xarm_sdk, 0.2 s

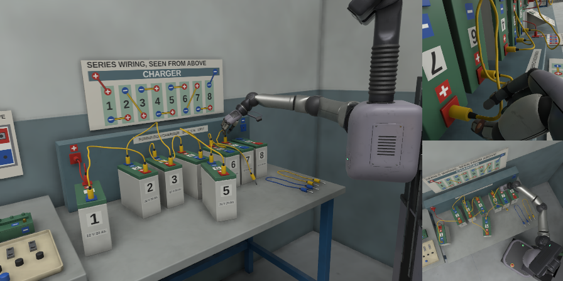R 617 -434 219, 47 -28 -84, 51 86 0, 8, tips 12 24 104, 13 54 105, 6 36 57, -8 34 53. Base. Camera 244 927 503, 31 -92 -22, -95 -31 -4
arm.set_servo_cartesian([617.0, -433.7, 218.7, 179.7, 32.9, 148.9])
arm.set_gripper_position(86)
arm.move_thumb(12.5, 24.4, 104.1)
arm.move_index(13.4, 54.1, 105.3)
arm.move_middle(5.8, 36.3, 57.3)
arm.move_ring(-8.4, 33.8, 52.6)
base.move(0.0, 0.0, 0.0)

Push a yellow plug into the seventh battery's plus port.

arm.set_servo_cartesian([569.7, -402.6, 242.7, 177.8, 33.0, 147.8])
arm.set_gripper_position(297)
arm.move_thumb(13.1, 10.8, 104.6)
arm.move_index(13.1, 67.4, 105.6)
arm.move_middle(4.8, 36.7, 62.1)
arm.move_ring(-8.4, 34.0, 54.9)
